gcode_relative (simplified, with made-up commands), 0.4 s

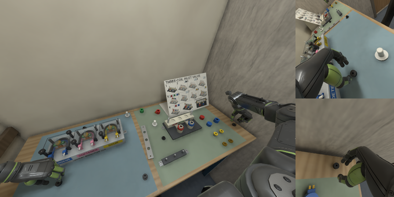R 294 -784 908, -1 1 -100, -46 -89 0, 33, tips 14 23 124, 24 70 125, 7 71 126, -10 40 66, -21 39 60. L 376 310 902, 0 0 -100, 1 100 0, 32, tips 16 -23 124, 24 -71 126, 7 -70 125, -10 -40 66, -21 -39 60. Base. Camera 102 -34 1454, 73 -30 -61, -37 -93 0

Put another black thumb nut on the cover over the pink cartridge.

T1 G91 G1 X-3.8 Y-17.6 Z-6.0 A0.3 B-0.2 C-2.0 S33.0
T2 G91 G1 X0.0 Y-0.1 Z0.6 A0.2 B0.1 C0.3 S32.6
